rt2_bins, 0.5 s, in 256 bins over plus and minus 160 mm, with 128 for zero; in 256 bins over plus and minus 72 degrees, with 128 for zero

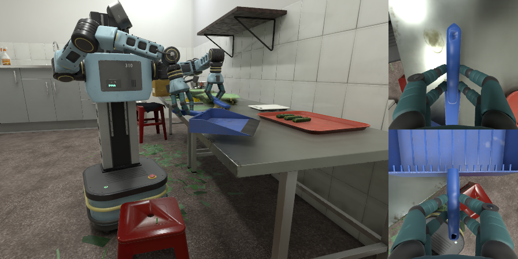R 459 174 657, 22 18 -96, 64 -77 0, 15, tips 19 -15 130, 19 16 131, -19 16 131, -19 -15 131. L 244 456 677, -5 1 -100, 24 97 0, 15, tips 18 15 129, 19 -16 131, -19 -16 131, -19 15 131. Camera 1252 -223 806, -85 47 -24, 48 88 0

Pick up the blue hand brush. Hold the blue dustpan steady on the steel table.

0 128 128 128 129 128 128 254 128 128 128 128 128 128 128 128 128 128 128 128 128 128 128 128 128 128 254 128 128 128 128 128 128 128 128 128 128 128 128
